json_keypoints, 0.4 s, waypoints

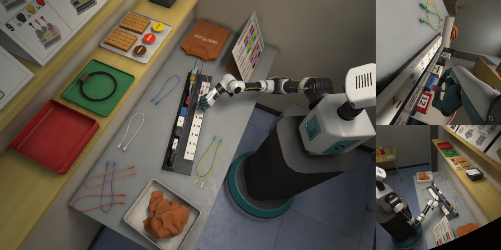R 550 -333 115, 83 -19 -53, 24 97 2, 5, tips 18 33 107, 19 59 108, 6 45 63, -10 42 56, -22 41 51. Base. Camera 687 436 1352, -5 -45 -89, -100 6 2
{"arm": {"points": [450.8, -309.8, 179.2, 546.9, -344.8, 115.2, 552.7, -321.0, 115.6], "thumb": [17.8, 32.6, 106.5], "index": [19.1, 59.0, 108.5], "middle": [6.4, 45.3, 62.6], "ring": [-9.9, 42.4, 56.2], "little": [-22.0, 41.4, 51.0]}, "base": [0.0, 0.0, 0.000]}

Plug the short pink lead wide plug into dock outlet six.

{"arm": {"points": [453.9, -309.3, 173.7, 552.4, -344.0, 113.8, 557.2, -324.6, 113.9], "thumb": [17.7, 35.6, 104.6], "index": [19.1, 54.0, 105.4], "middle": [6.4, 45.4, 62.4], "ring": [-10.0, 42.6, 56.0], "little": [-21.7, 41.4, 50.9]}}
